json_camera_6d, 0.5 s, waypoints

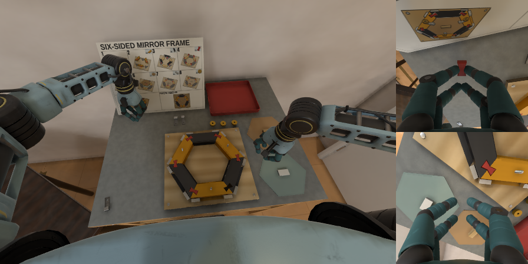R 246 69 555, -1 48 88, -68 -65 35, 16, tips 19 -16 131, 19 16 131, -19 16 131, -19 -16 131. L -267 -70 666, -2 64 77, 99 10 -6, 6, tips 19 10 131, 19 -11 131, -19 -8 131, -19 6 131. Base. Head -5 58. Camera 587, 0 -53 -85
{"right": {"position": [0.246, 0.069, 0.555], "rotation": [-0.737, 0.589, -0.333, -0.676, -0.650, 0.346], "gripper": 0.016, "thumb": [0.019, -0.016, 0.131], "index": [0.019, 0.016, 0.131], "middle": [-0.019, 0.016, 0.131], "ring": [-0.019, -0.016, 0.131]}, "left": {"position": [-0.267, -0.070, 0.666], "rotation": [0.120, -0.764, 0.634, 0.993, 0.104, -0.062], "gripper": 0.006, "thumb": [0.019, 0.010, 0.131], "index": [0.019, -0.011, 0.131], "middle": [-0.019, -0.008, 0.131], "ring": [-0.019, 0.006, 0.131]}, "base": [0.000, 0.000, 0.000], "head": [-0.088, 1.012]}

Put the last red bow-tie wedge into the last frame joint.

{"right": {"position": [0.311, 0.075, 0.550], "rotation": [-0.995, 0.080, -0.051, -0.095, -0.846, 0.525], "gripper": 0.016, "thumb": [0.019, -0.016, 0.131], "index": [0.019, 0.016, 0.132], "middle": [-0.019, 0.016, 0.131], "ring": [-0.019, -0.016, 0.131]}, "left": {"position": [-0.177, -0.017, 0.608], "rotation": [0.317, -0.727, 0.609, 0.948, 0.270, -0.170], "gripper": 0.000, "thumb": [0.019, -0.005, 0.124], "index": [0.019, 0.012, 0.120], "middle": [-0.019, 0.011, 0.120], "ring": [-0.019, -0.015, 0.119]}, "base": [0.000, 0.000, 0.000], "head": [-0.088, 1.012]}
